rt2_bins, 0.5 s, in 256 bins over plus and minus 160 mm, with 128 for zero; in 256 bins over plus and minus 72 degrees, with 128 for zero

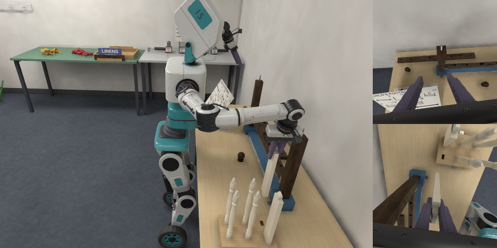R 423 -463 337, 0 25 -97, -100 1 0, 18. L 399 323 520, 50 5 -86, 9 -100 -1, 65. Base. Camera 36 -1308 958, 1 87 -49, 100 0 3

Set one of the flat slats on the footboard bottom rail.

0 146 206 160 128 128 128 255 128 128 128 128 128 128 126 128 128 128
